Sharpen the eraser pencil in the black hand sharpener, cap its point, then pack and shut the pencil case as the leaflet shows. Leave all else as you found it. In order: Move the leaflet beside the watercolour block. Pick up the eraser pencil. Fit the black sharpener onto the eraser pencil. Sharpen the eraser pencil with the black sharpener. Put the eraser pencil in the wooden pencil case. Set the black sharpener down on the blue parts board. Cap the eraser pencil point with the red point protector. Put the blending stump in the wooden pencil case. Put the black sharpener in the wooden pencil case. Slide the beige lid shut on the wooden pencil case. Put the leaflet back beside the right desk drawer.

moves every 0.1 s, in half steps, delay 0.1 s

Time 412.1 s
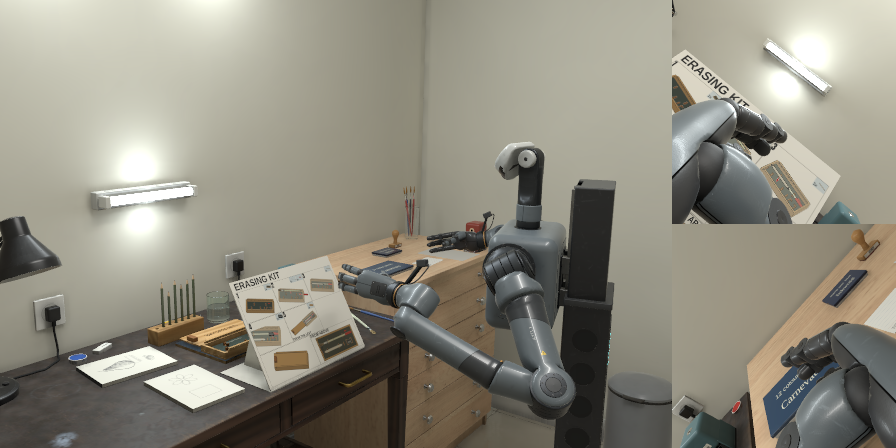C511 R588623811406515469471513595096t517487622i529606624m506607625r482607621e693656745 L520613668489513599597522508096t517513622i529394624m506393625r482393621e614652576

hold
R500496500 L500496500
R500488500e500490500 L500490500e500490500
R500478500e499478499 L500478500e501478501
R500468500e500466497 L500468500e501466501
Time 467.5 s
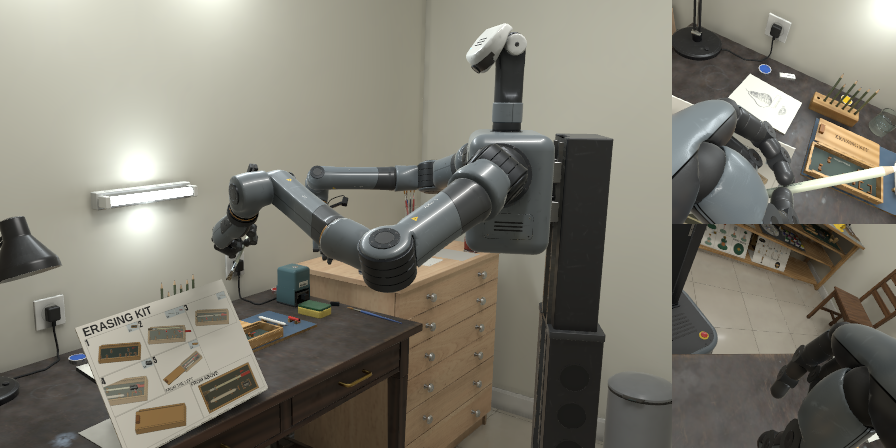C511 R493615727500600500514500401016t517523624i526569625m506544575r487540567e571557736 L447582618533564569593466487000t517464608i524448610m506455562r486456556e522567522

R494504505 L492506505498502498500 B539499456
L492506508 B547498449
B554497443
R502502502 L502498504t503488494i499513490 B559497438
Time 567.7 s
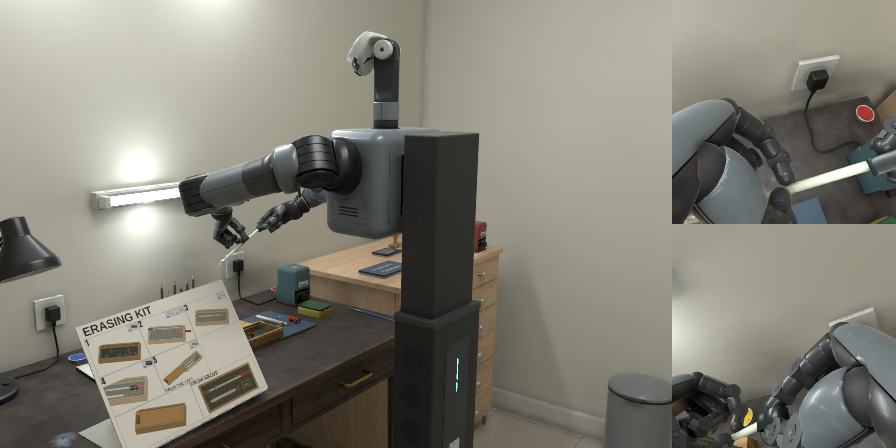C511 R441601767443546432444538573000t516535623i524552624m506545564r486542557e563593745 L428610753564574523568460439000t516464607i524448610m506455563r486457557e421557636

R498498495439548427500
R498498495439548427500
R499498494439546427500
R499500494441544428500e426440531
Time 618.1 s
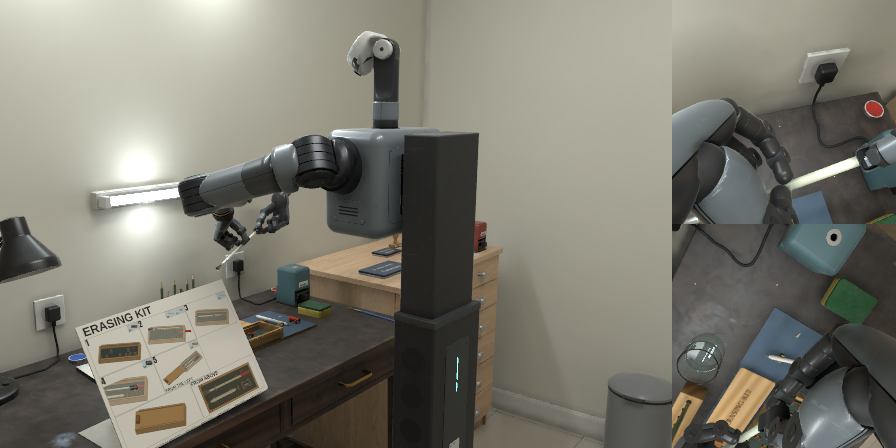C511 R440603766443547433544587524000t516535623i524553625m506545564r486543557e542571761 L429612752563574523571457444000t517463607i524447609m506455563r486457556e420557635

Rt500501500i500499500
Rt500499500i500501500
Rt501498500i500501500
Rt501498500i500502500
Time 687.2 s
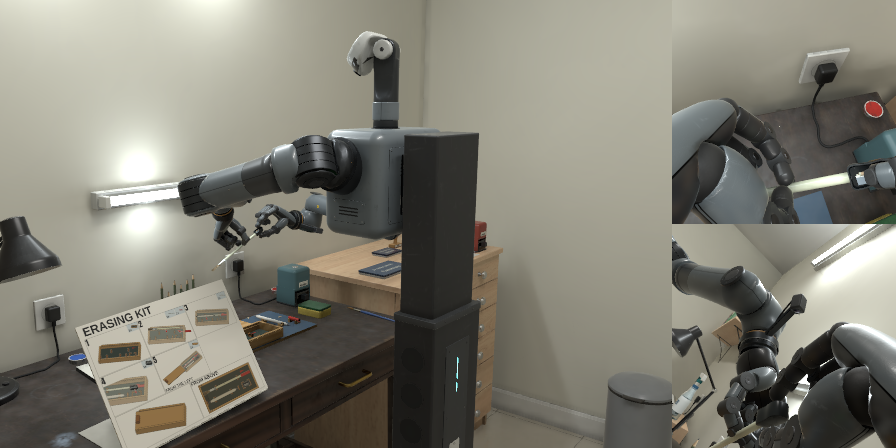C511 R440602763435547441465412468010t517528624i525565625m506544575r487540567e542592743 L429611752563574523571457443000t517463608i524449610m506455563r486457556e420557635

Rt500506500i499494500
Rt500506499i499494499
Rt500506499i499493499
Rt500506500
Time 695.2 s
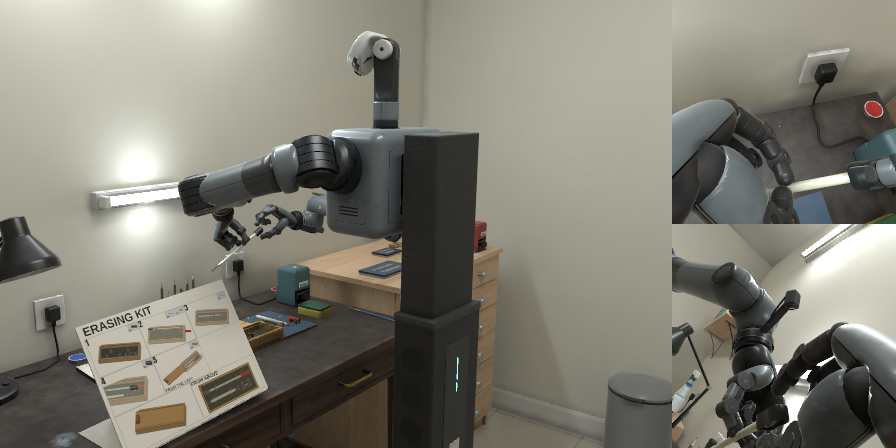C511 R440602763434547441461412474020t517521623i526571625m506544574r487540567e545593742 L429612752563574523571457443000t517463608i524449610m506455563r486457556e420557635

R499498498508494508500
R499498498508496508500t500504500i500496500
Rt500504500i500496500
Ri500496500
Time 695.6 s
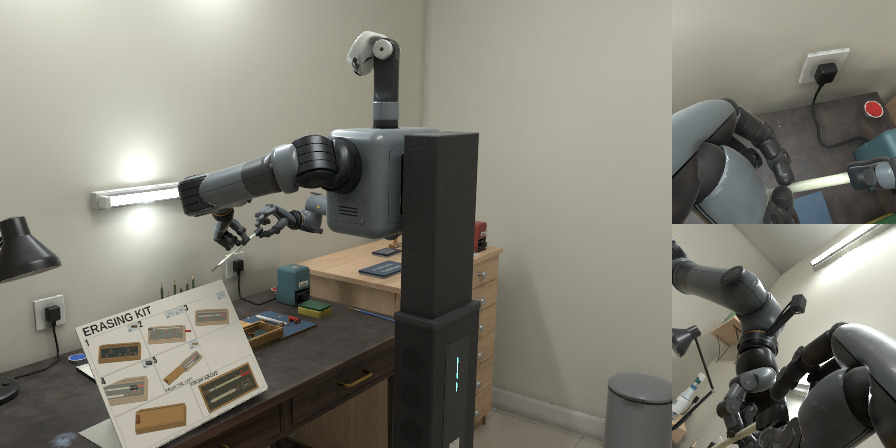C511 R440601762434547441465412469012t517527623i525567625m506544575r487540567e543592743 L429612752563574523571457443000t517463608i524449610m506455563r486457556e420557635

Rt500503500i500496500
Rt500504500i500496500
Ri500496500
Rt500504500i500496500
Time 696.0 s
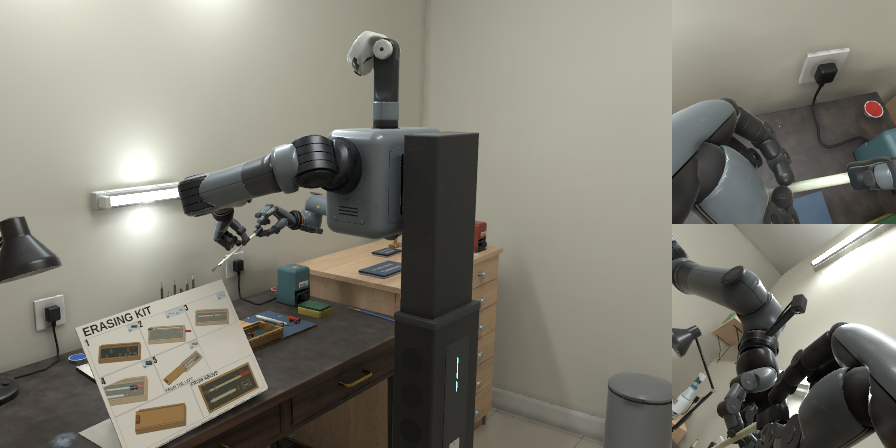C511 R440601762434547441465412469005t517531623i525561625m506544575r487540567e543592743 L429612752563574523571457443000t517463608i524449610m506455563r486457556e420557635

Rt500504500i500496500
Rt500504500i500495500
Rt500499500i500495500
Rt500501500i500498500
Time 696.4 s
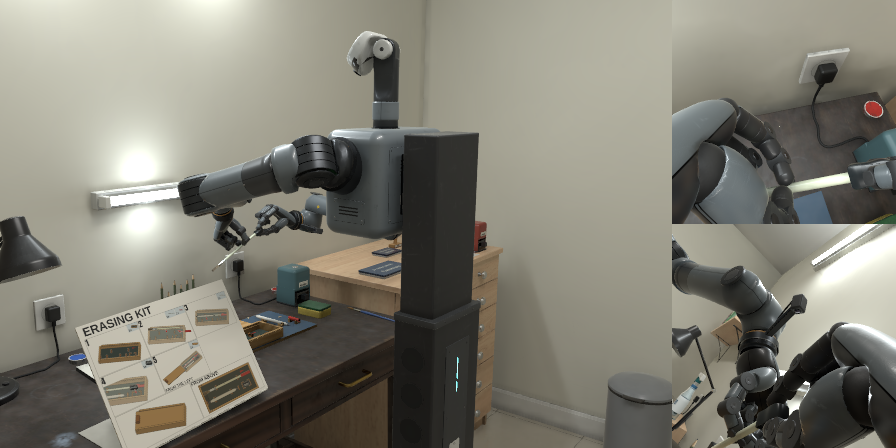C511 R440602762434547441465412469000t517534624i524557625m506544575r487540567e543592743 L429612752563574523571457443000t517463608i524449610m506455563r486457556e420557635

Rt501506498i500495498m500500499r500500499
Rt501513496i499490495m500500497r500500497
Rt502516494i499486493
R497502497499500498500t502514495m500500497r500500497
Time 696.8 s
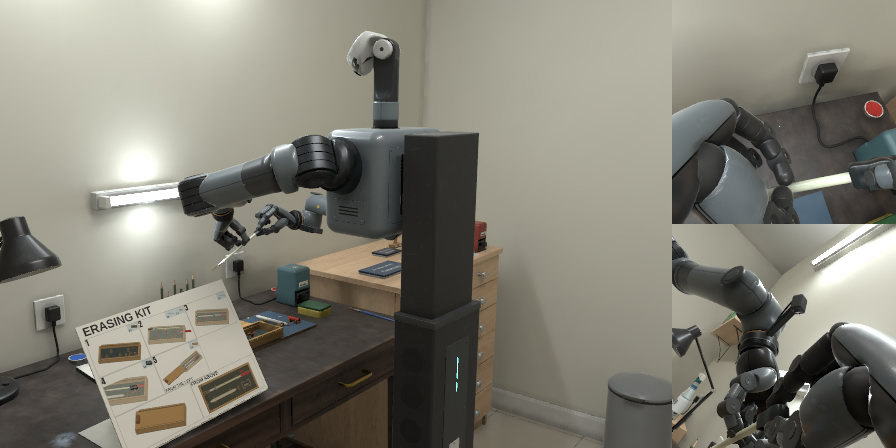C511 R440601762434547441465412469000t516536623i524555624m506544573r487540565e543592743 L429612752563574523571457443000t517463608i524449610m506455563r486457556e420557635

R493506494496502495500t503513496m500500497r500500497
R496510495474518476500m500500497r500500497
R501510497448538451500m500500497r500500497
R505508498434548440500
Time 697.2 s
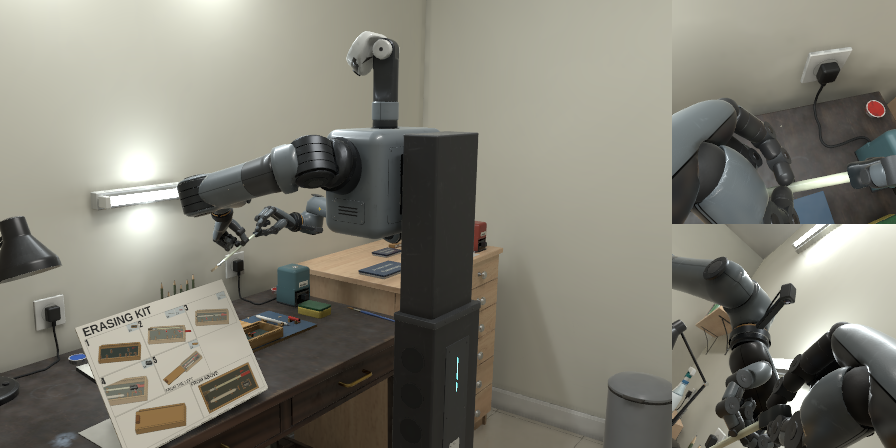C511 R439603762435547441451414485000t515538622i524554624m506544569r487540561e545594741 L428612751563574523571457444000t517463608i524448610m506455563r486457556e420557635

R506502499433550438500i499487495m500500497r500501497e608508498
R503500497445542450500e600476532
R500502496462528469500t505512496m500500497r500501498e571460545
R498504496472520477500e548452549
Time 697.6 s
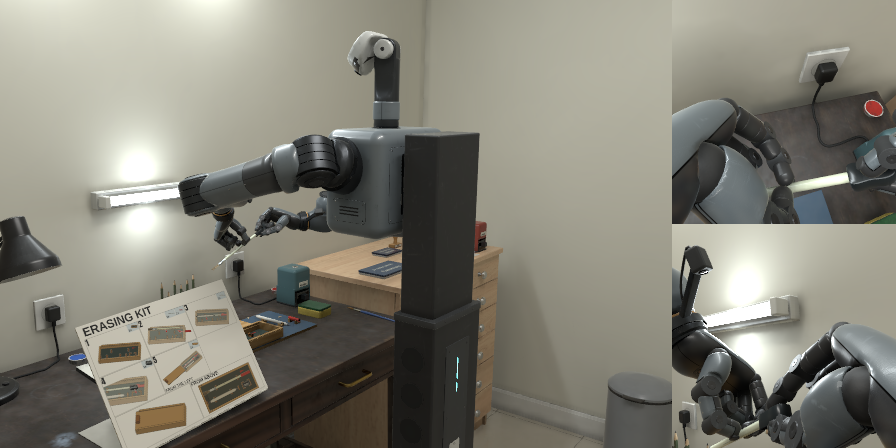C511 R440603762435548441425445538000t515538622i524555624m506544566r487541558e566596741 L429612751563574523571457443000t517463608i524449610m506455563r486457556e420557635

R498504496478518479500
R500502496478516479500m500501499r500501499e529444551
R499500494478516479500
R500500496478516479500e515440544
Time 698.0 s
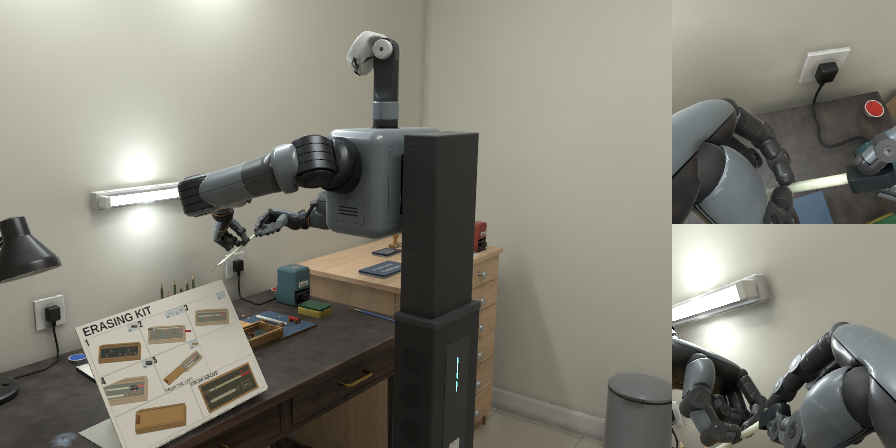C511 R440604762435547441424466556000t515538622i524555624m506545564r486542557e575585751 L429612751563574523571457443000t517463608i524448610m506455563r486457556e420557635

R501500493476514480500e509484509
R501502493476516480500
R500502496477516477500
R501502497477516477500
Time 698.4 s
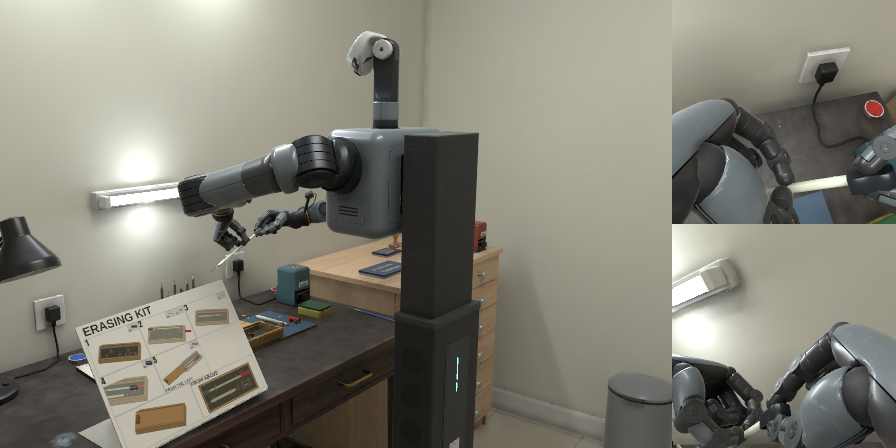C511 R440604761435547441429488569000t515538622i524555624m506545564r486543556e577582754 L429612751563574523570457443000t517463608i524449610m506455563r486457556e420557635

R500502496478516479500
R500502496470522472500
R500500496449536455500e467520486
R499500494434546440500
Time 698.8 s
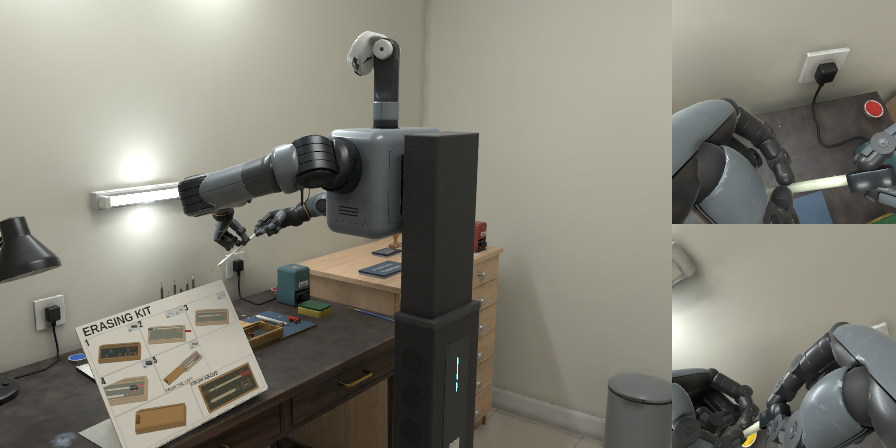C511 R440604761435547441441518579000t515538622i524555624m506545564r486543556e575589747 L429612751563574523570457443000t517463608i524449610m506455563r486457556e420557635

R499500494429550433500
R499500492426550432500
R498498495427550434500
R497498493427548434500t505511497i499486494
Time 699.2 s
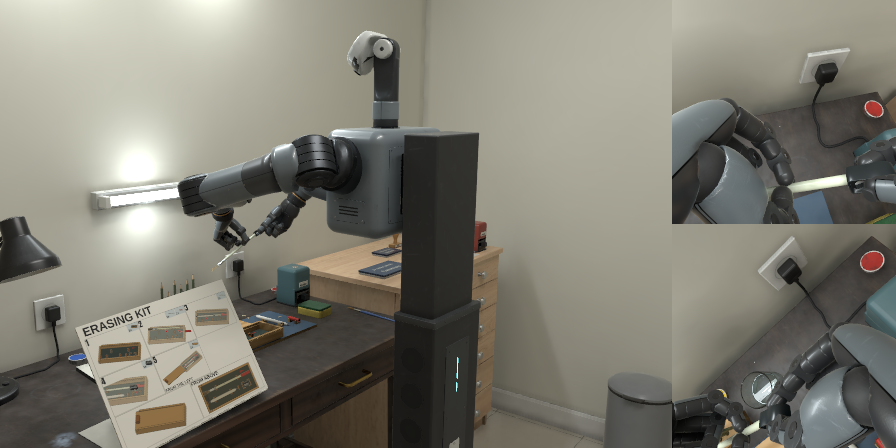C511 R440603761433546441495576565000t516538622i524555624m506545564r486543556e561589749 L429612751563574523571457443000t517463608i524449610m506455563r486457556e420556635

R498498495426548432500e407468517
R499498492439538442500
R498498495466520469500
hold
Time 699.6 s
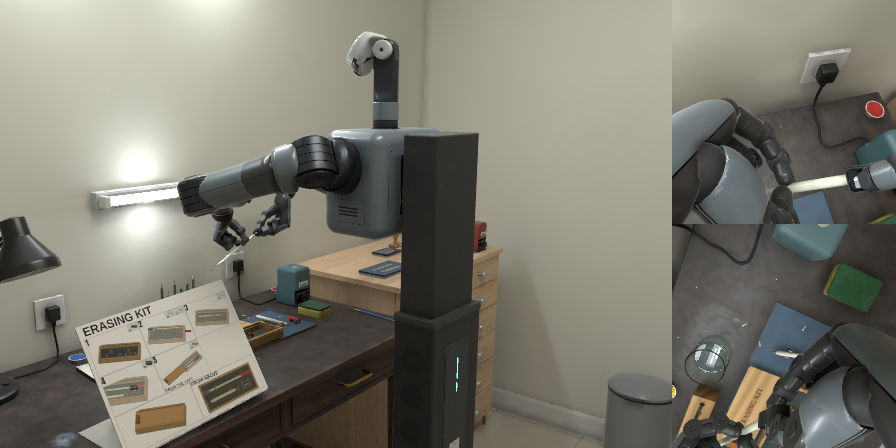C511 R440603761434547441545587519000t516537623i524555624m506545564r486543556e544584752 L428612751563574523571457444000t517463608i524449610m506455563r486457556e420557635

hold
R500500496501496502500
R500500496504494505500t504510497i499489496
R499502498505494506500t501503499i499496499
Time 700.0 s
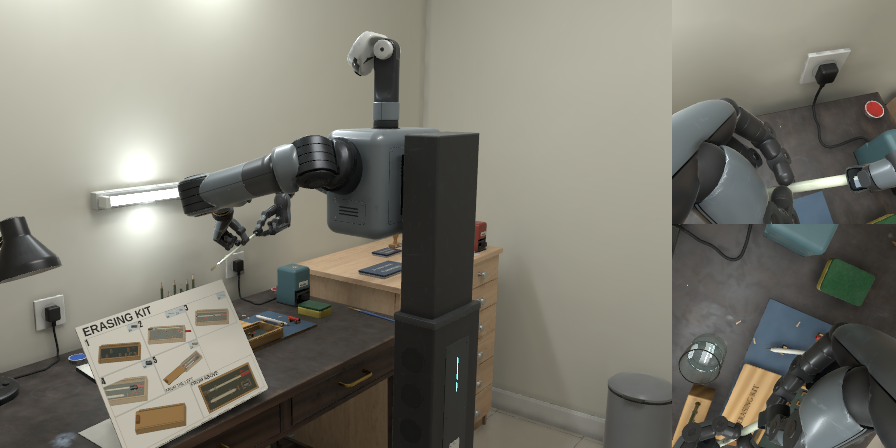C511 R441603761434547441546587518000t516537623i524555624m506545564r486543556e542583752 L429611751563574523571457443000t517463608i524449610m506455563r486457556e420557635

R499500498504496505500t500499500i500501500
R501498497504496505500t500499500
R502498499504496505500t500499500i500502500
R503498501503498503500t500498500i500502500
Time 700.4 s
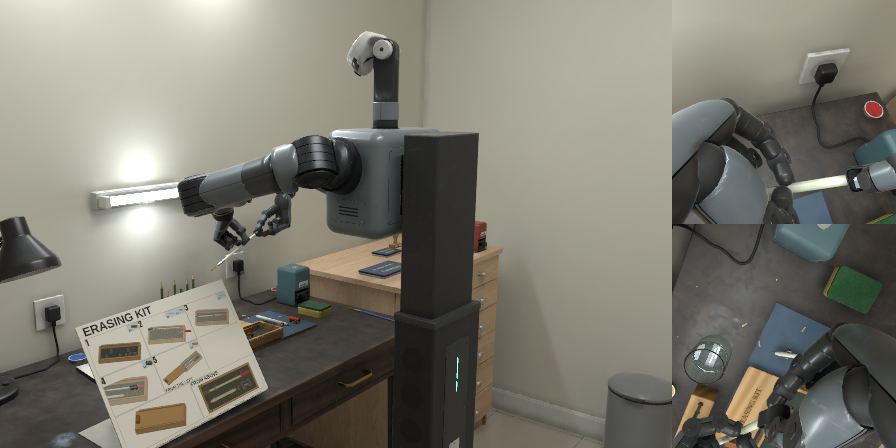C511 R441603761435547441542588523000t516535623i524556625m506545564r486543556e544584752 L429611752563574523571457443000t517463608i524449610m506455563r486457556e420557635

R504498505503498503500t500494500i500506500m500500502r500499502
R507496506503496503500t500487500i501512500m500499505r500499505
R507496506504496505500t501484500i502516500m500498507r500499505
Rt501489500m500499507r500499506
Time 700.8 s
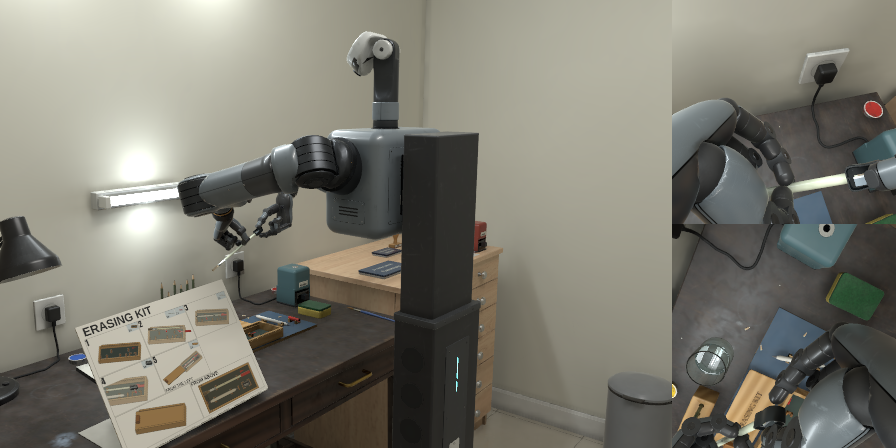C511 R442602762435547440539588526013t516526623i525566625m506544567r487541560e545584753 L429611752563574523570457443000t517463608i524449610m506455563r486457556e420557635

R502498499m500500505r500499505
Rm500500503r500499504
Rm500500502
R498500501503496501500
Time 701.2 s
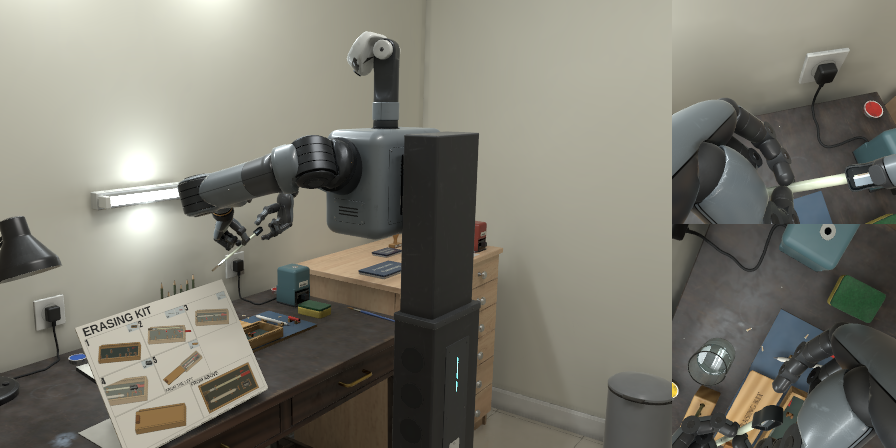C511 R442602762435547440538588527025t517518623i526575625m506543574r487540566e546584753 L429611752563574523571457443000t517463608i524449610m506455563r486457556e420557635

R494504501513478505500
R491506500523460507500
R491502500530452508500
R494498501535452509500
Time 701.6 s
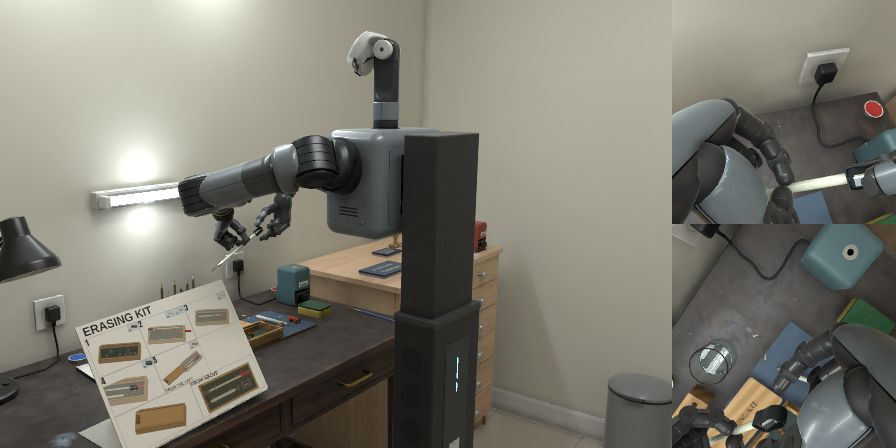C511 R441603762446552434527585545025t517517623i526575625m506544574r487540566e545582754 L429612752563574523571457443000t517463608i524449610m506455563r486457556e420557635

R496496500536454508500
R496494500538456507500
R495494498542458505500
R496494495544460505500
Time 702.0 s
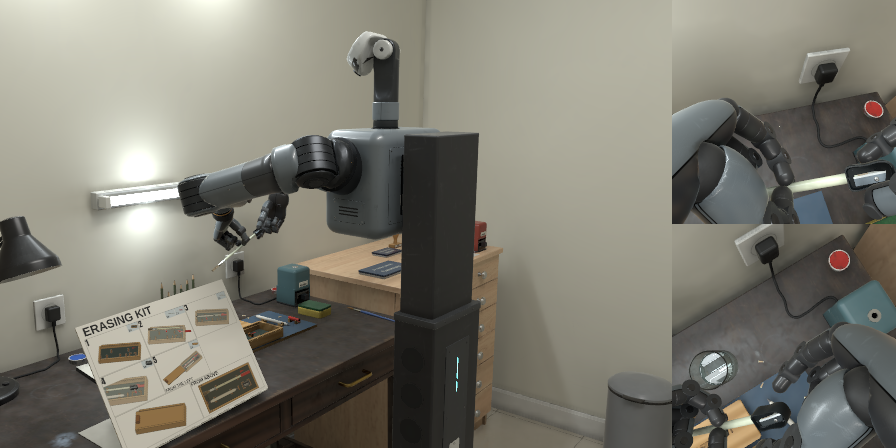C511 R441603762467569435502569572025t517517623i526575625m506544574r487540566e544578757 L429612752563574523571457443000t517463608i524449610m506455563r486457556e420557635

R496494495546462506500
R498494495547462507500
R499494494550466508500
R499496494552468509500
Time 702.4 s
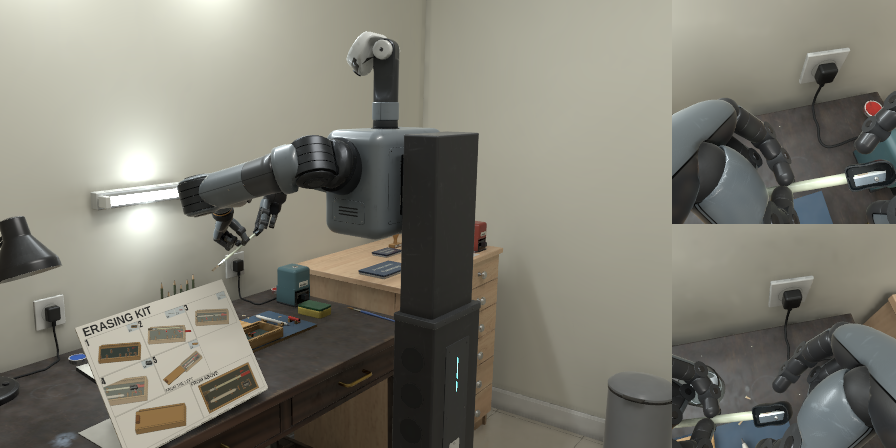C511 R441602762480587456476539589025t517517623i526575625m506544574r487540566e545574760 L429612752563574523571457443000t517463608i524449610m506455563r486457556e420557635

R499496492554472509500
R500498491555474510500e524490509
R502498490556476512500e527492507
R502500490552480514500e526498504
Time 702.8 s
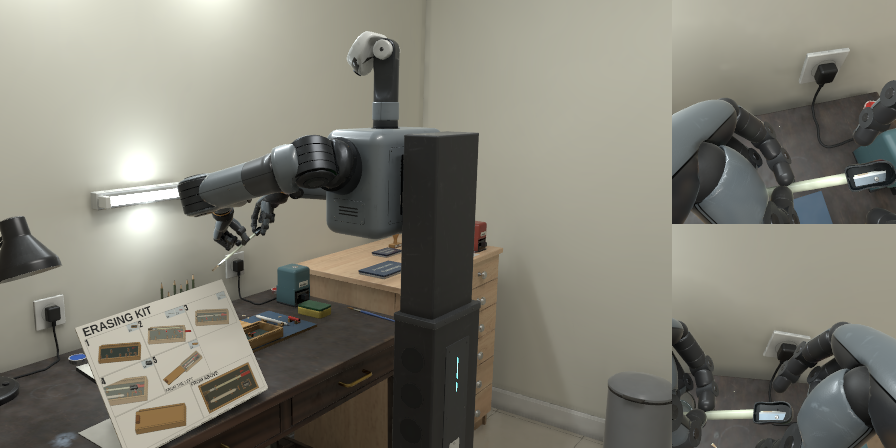C511 R440602762479597491454498589025t517517623i526575625m506544574r487540566e550572762 L429611752563574523571457443000t517463608i524449610m506455563r486457556e420557635

R501500493533488510500
hold
hold
hold
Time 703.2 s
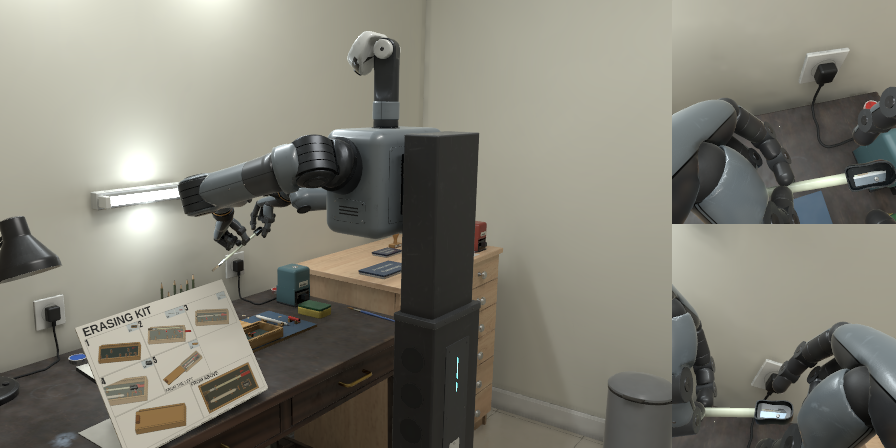C511 R441602761474596509448478583025t517517623i526575625m506544574r487540566e553572762 L429612752563574523571457443000t517463608i524449610m506455563r486457556e420556635

hold
R499496498503500497500t500502500i500499500
R498494496506500493500t500505500i500496500
R498496496
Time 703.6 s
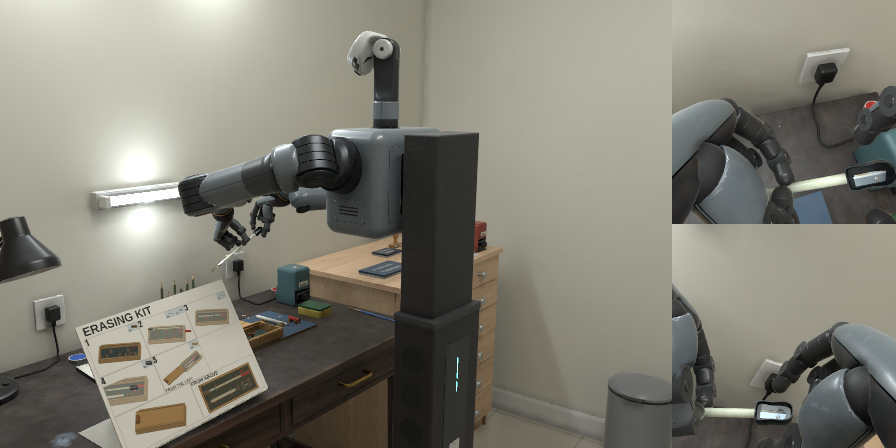C511 R440601761476596510448478583024t517518623i526574625m506544574r487540566e552572762 L429612752563574523571457443000t517463608i524449610m506455563r486457556e420556635

Rt500504500i500496500
Rt500503500i500496500
Rt500503500i500496500
Rt500503500i500496500
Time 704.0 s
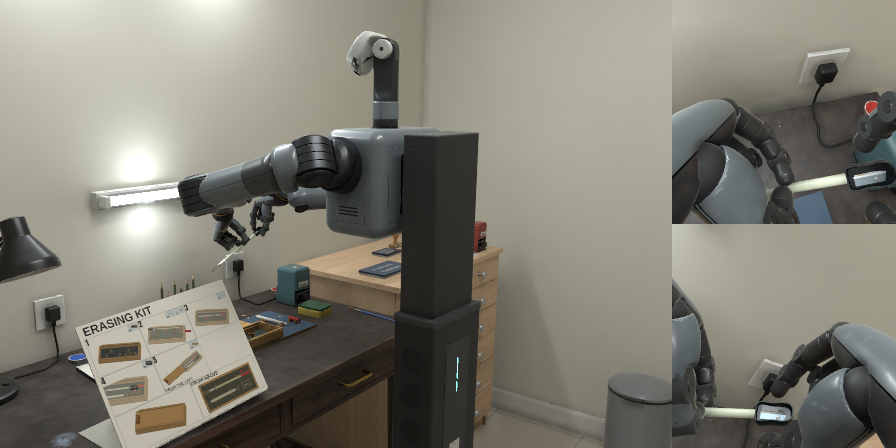C511 R440601761477597511448478582016t517523623i526569625m506544574r487540566e551571762 L429612752563574523571457443000t517463608i524449610m506455563r486457556e420556635

Rt500503500i500496500
Rt500503500i500496500
Rt500504500i500496500
Ri500496500
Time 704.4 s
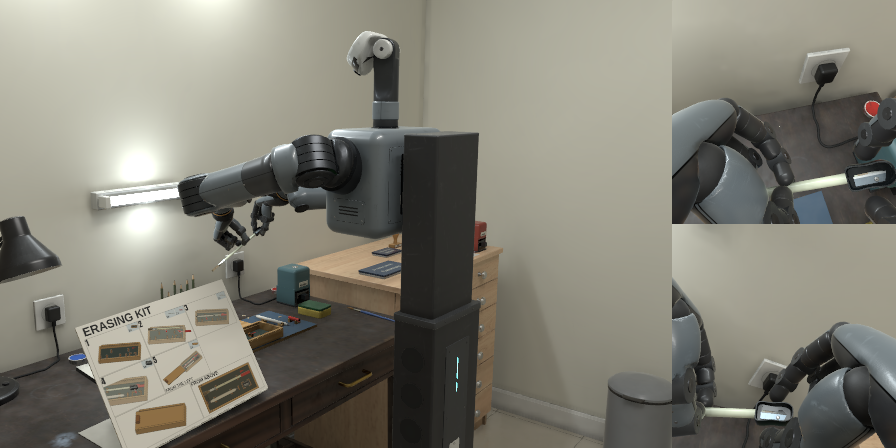C511 R440601761477597511448478582010t517527623i525564625m506544574r487540566e551571762 L429612752563574523571457443000t517463608i524449610m506455563r486457556e420556635

Rt500504500i500496500
Rt500504500i500496500
Rt500504500i500498500
Rt500501500i500501500
